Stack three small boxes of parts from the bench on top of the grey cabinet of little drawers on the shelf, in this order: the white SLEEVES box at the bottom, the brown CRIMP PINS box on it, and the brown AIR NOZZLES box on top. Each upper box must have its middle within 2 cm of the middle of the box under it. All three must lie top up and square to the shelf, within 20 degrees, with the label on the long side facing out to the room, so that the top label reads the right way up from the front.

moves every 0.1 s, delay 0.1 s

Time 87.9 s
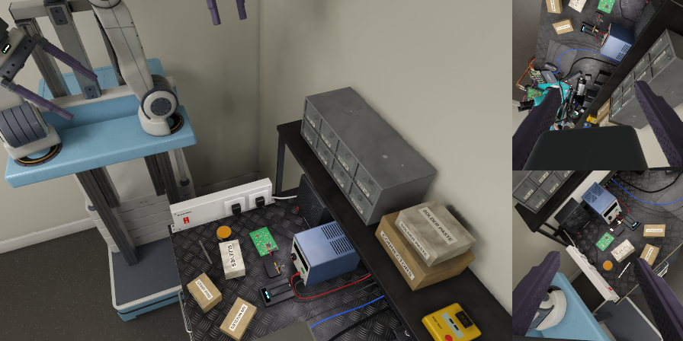C546 R413595389568573507463542417080e327564442 L481588460521590462566516574080e409564457

hold
L500502499501502500500
L499506497502505501500
L498512495503509501500
L497518493505513502500
L497522490506516502500
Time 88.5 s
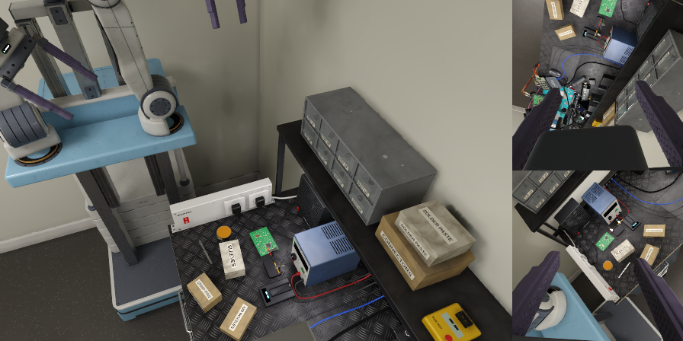C546 R413595389568573507463542417080e327564442 L481592459516592463572515568080e409564458

L497525489507519501500
L497527488507521501500
L497528488508522501500
L497528488507522500500
L498528488507521499500
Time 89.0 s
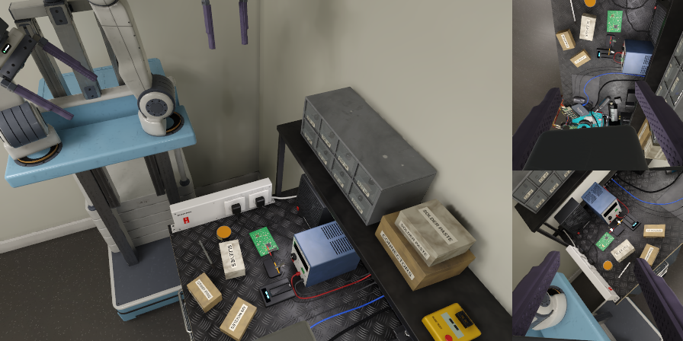C546 R413595389568573507463542417080e327564442 L480604453504596471590510543080e408564461

L497528489506521499500
L497528488506522499500
L498529488506522498500
L499529488505522497500
L499529488504522497500
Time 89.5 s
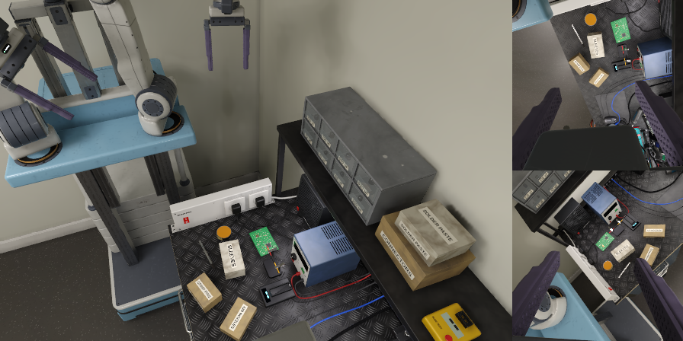C546 R413595389568573507463542417080e327564442 L479617448498598480599505512080e408564464

L499529488504522497500
L499529488504522496500
L499529488504521495500
L499529488503521495500
L499530487503522495500
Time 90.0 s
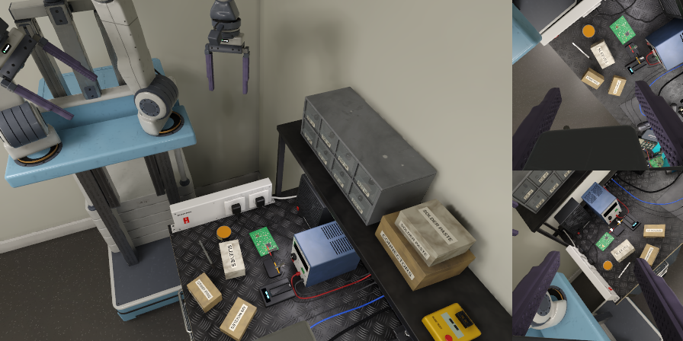C546 R413595389568573507463542417080e327564442 L478630443498599487598499478080e408564466

L499530487502522495500
L499530487502522494500
L500530487502522494500
L500531487502522494500
L500531487501522495500
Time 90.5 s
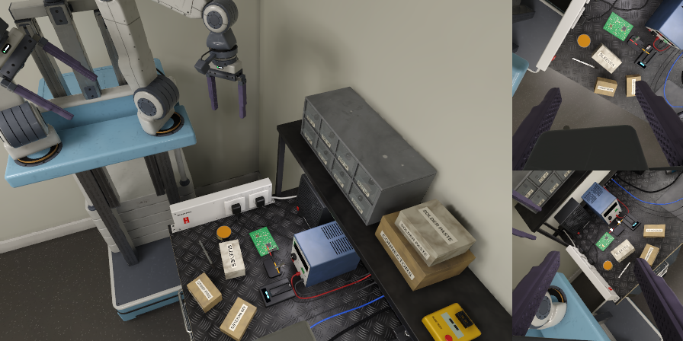C546 R413595389568573507463542417080e327564442 L478644437503600491584493446080e410564468

L499531487501521495500
L499532487502522495500
L499532487502522495500
L499532487502522496500
L499532487502522497500
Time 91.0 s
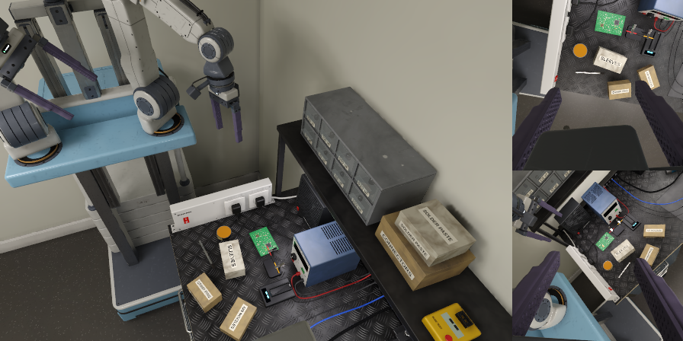C546 R413595389568573507463542417080e327564442 L478658431507599492560490421080e415563467

L499533487502522497500
L499533487503522497500
L499533487503522497500
L499533487503523498500
L499534487502523498500
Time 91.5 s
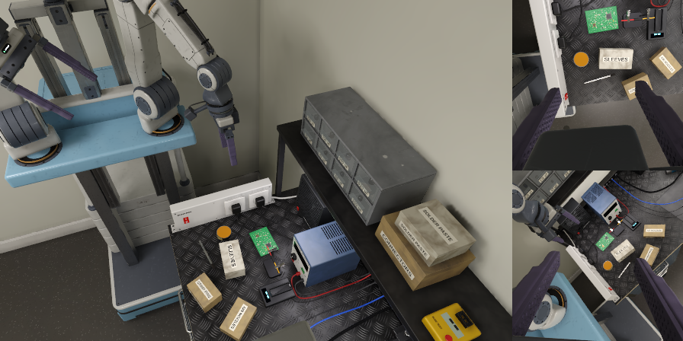C546 R413595389568573507463542417080e327564442 L478673425509599494529492405080e425563461

L498534487502523499500
L499533488503522499500
L499533488503522499500
L499534488502522498500
L499534487502523498500
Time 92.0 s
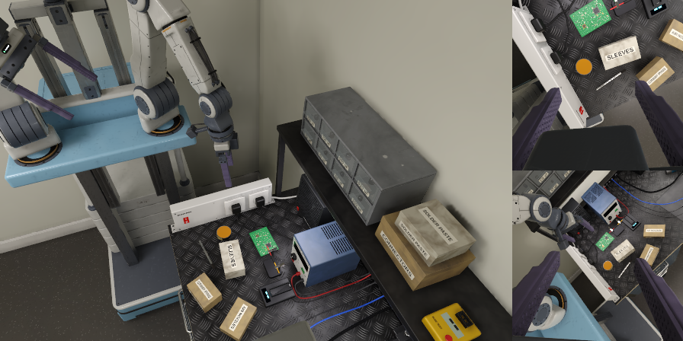C546 R413595389568573507463542417080e327564442 L477688419508600495494496400080e438566450

L499534487502523499500
L499535487501523499500
L499535488500522499500
L498536488500522498500
L498536488500522498500
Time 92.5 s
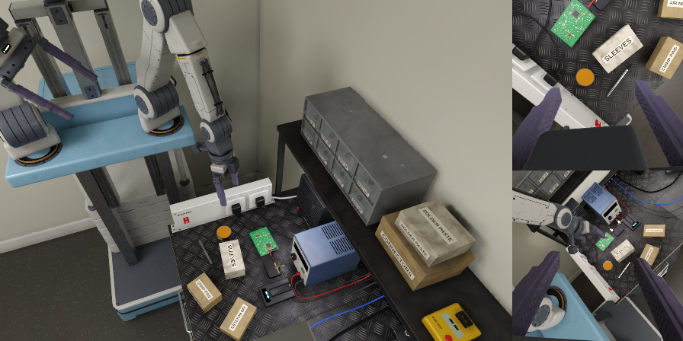C546 R413595389568573507463542417080e327564442 L477704414508599494460498408080e451573437

L499536488499522498500
L499537488499522498500
L499538487498522498500
L498540487498522498500
L498541487497522498500
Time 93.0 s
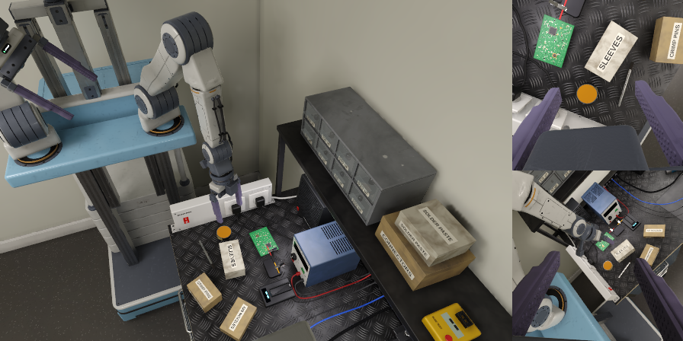C546 R413595389568573507463542417080e327564442 L476721408508599490431498427080e463586423

L499542487496522498500
L499543487496522498500
L499546488496522497500
L498548487495521497500
L498549488494519497500
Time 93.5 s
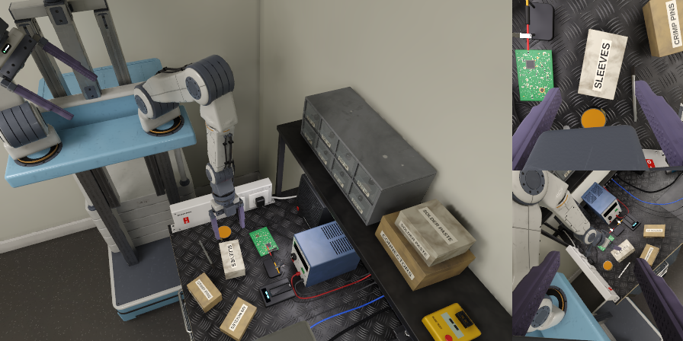C546 R413595389568573507463542417080e327564442 L476741402507598481411498455080e474606412

L499549489494517497500
L500545492495514496500
L500540494495510497500
L500531496496506497500
L500522498
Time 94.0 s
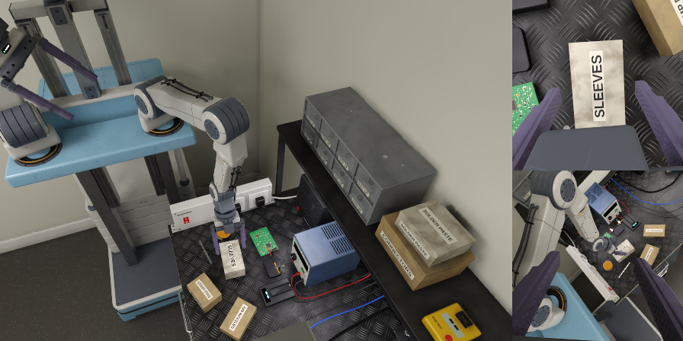C546 R413595389568573507463542417080e327564442 L476761399507596472404499474080e481627408

L500512499499502499500
L500505499
hold
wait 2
L500501500
L500503500
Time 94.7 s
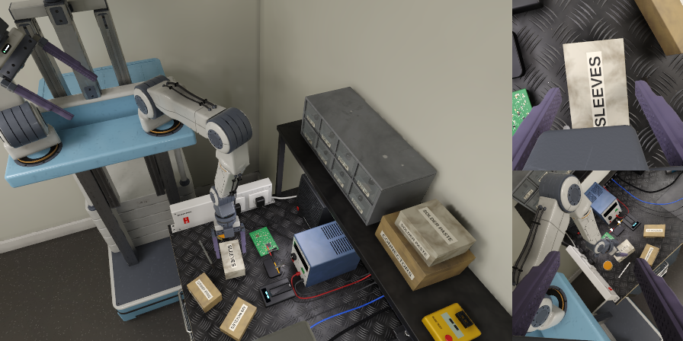C546 R413595389568573507463542417080e327564442 L476764398507596471403500475080e481631407

L500505500
L500506500
L499506500
L499507500
L499506500
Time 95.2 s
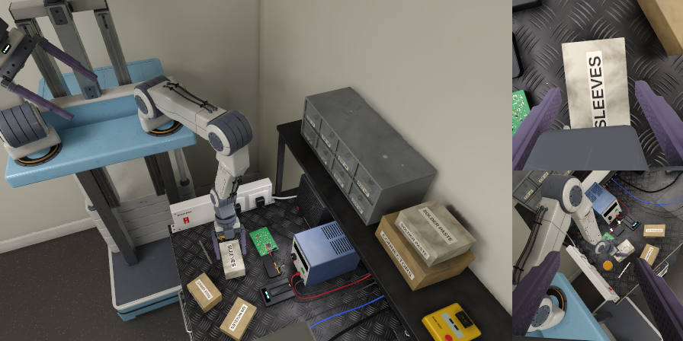C546 R413595389568573507463542417080e327564442 L476766398507595471403500475080e481634407

L500506500
L500506500
L500506500
L500506501
L500506501
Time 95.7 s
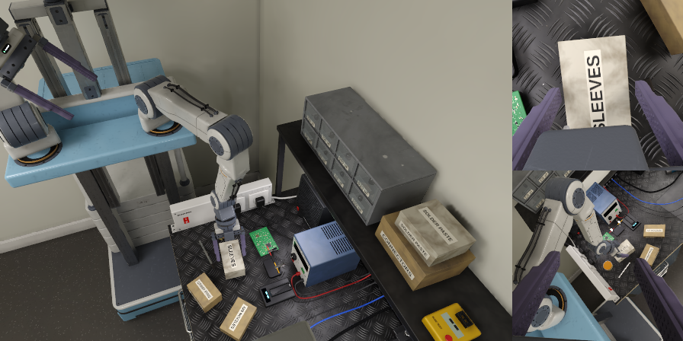C546 R413595389568573507463542417080e327564442 L475769398507596471403500475080e482637407

L500506500
L500506500
L500506500
L500506500
L500506500
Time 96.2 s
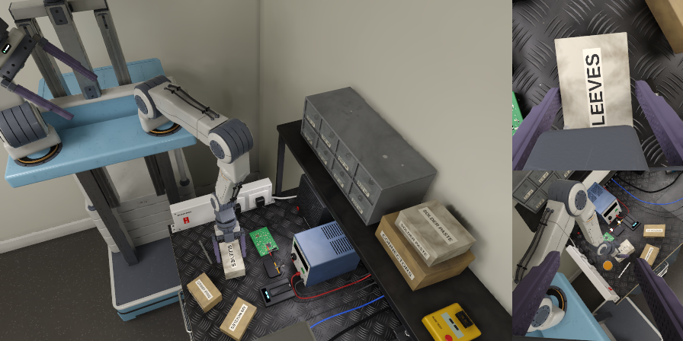C546 R413595389568573507463542417080e327564442 L475772398507596471403500475080e482639407

L500506500
L500505500
hold
hold
L500500500500500500487
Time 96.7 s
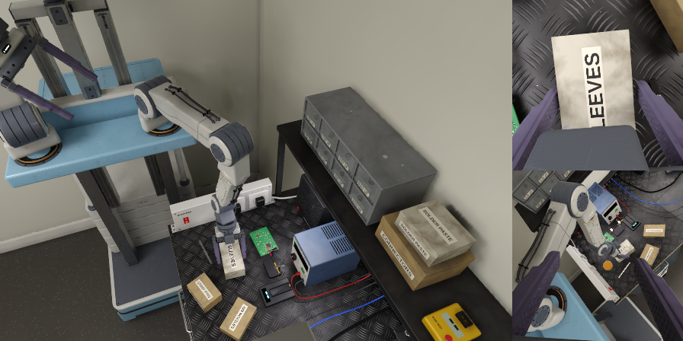C546 R413595389568573507463542417080e327564442 L475774398507596471403500475080e482641406

hold
hold
hold
R500499500 L500499500
R500494500e500494500 L500494500e500494500
R500486500e500486500 L500485500e500486500
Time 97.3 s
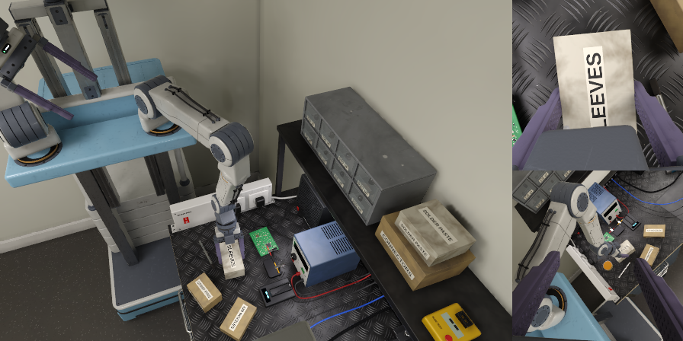C546 R413595389568573507463542417080e327564442 L475774398507596471403500475069e482641406

R500478500e500478500 L500478500e500478500
R500477501e500476500 L500476500e500477500
R500481500e500480500 L500481500e500481500
L500489500
hold
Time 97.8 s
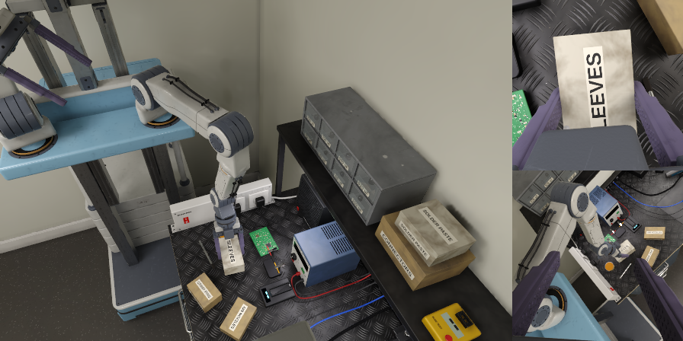C546 R413586389568573507463542417080e327555442 L476765398507596471403500475069e482632406

hold
hold
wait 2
L500492501
L500484501501500500500
L502471502502499499500
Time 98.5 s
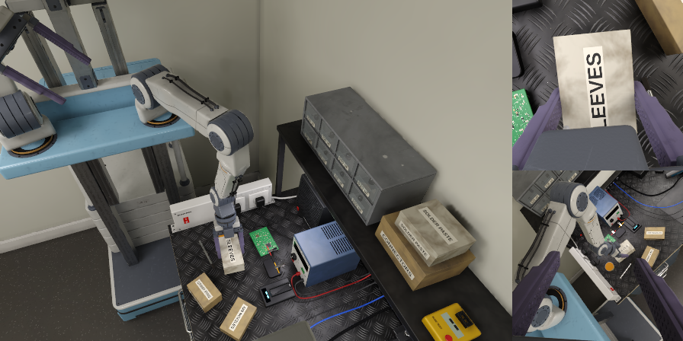C546 R413586389568573507463542417080e327555442 L476763398507596471403500475069e482630407

L503461503503498499500
L507449506504497499500
L510441508505495498500
L514436511506493498500
L516436512506491498500
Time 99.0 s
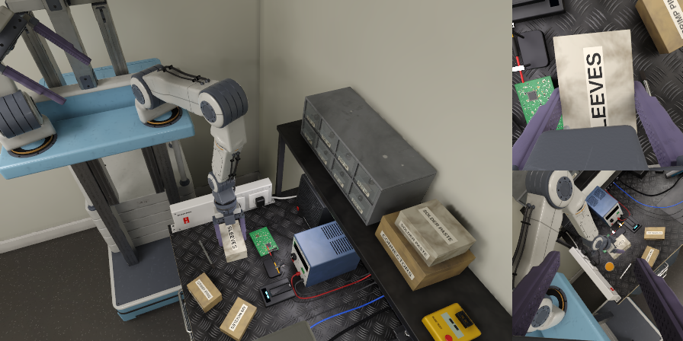C546 R413586389568573507463542417080e327555442 L479741401511597478405504470069e477606410

L518436514505489498500
L520437515504488498500
L520437515502487499500
L521439515501487499500
L521441515500488500500
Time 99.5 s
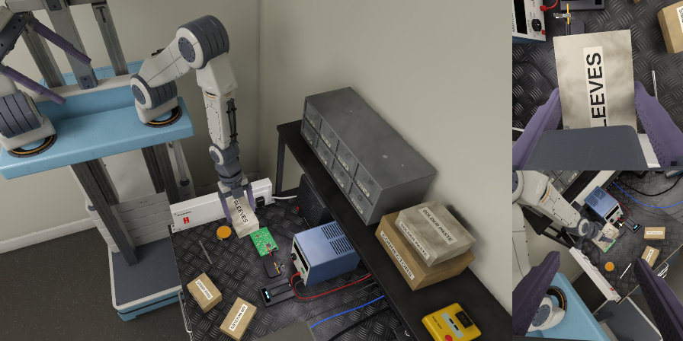C546 R413586389568573507463542417080e327555442 L488712408516598486412508453069e467578426

L521444515499489501500
L522444515498490502500
L523443516496492503500
L524441517496495503500
L524441517495497502500
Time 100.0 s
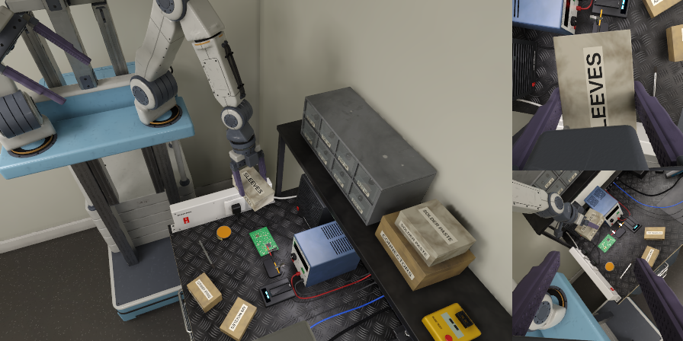C546 R413586389568573507463542417080e327555442 L497687415515598485419503441069e454563445

L525441517496500502500
L526441518496502501500
L528442519497505501500
L528443520497507501500
L529444521498508500500
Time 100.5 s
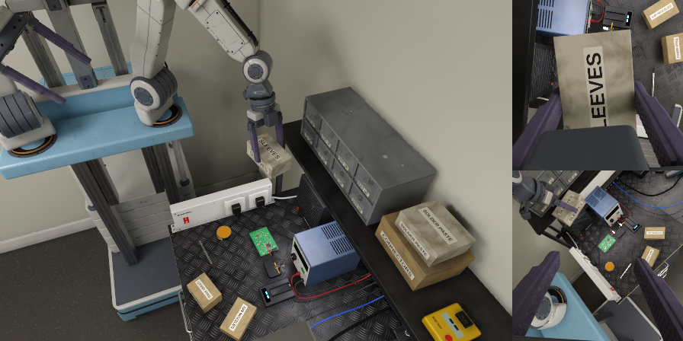C546 R413586389568573507463542417080e327555442 L509661423512597478417498444069e444557456

L531445522498508500500
L533447524498508500500
L536451526499508499500
L539456529499508499500
L543462532499507498500
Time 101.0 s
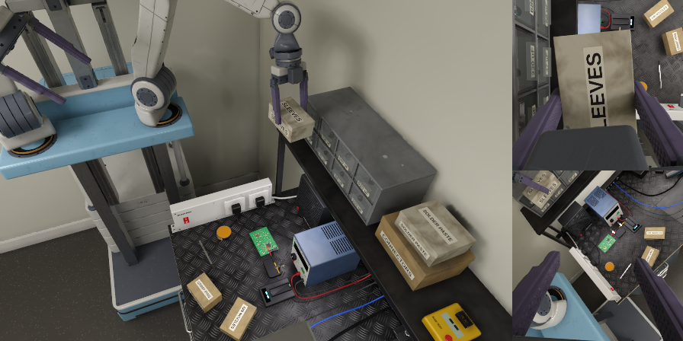C546 R413586389568573507463542417080e327555442 L524637434510596474411497455069e448558460

L547471535499506497500
L551481537500505497500
L551492535500504496500
L549501531500502496500
L541509523500502497500
